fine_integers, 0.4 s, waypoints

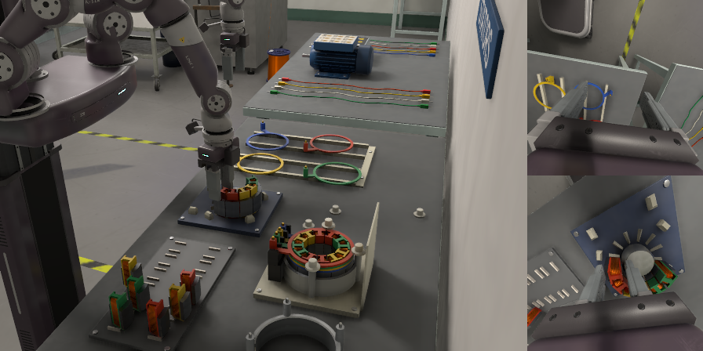R 452 -39 67, 0 0 -100, 25 97 0, 38. L 297 475 189, 0 0 -100, 0 100 0, 94. Base. Camera 893 -1087 687, -27 85 -46, 95 30 -1
45169,-3930,6700,4013,31109,-51,3817,29697,47533,18886,0,-31401,1,9400,0,0,0

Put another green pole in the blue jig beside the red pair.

45114,-5377,9039,2845,31248,-69,3817,29720,47516,18891,0,-31404,-10,9400,20,23,0
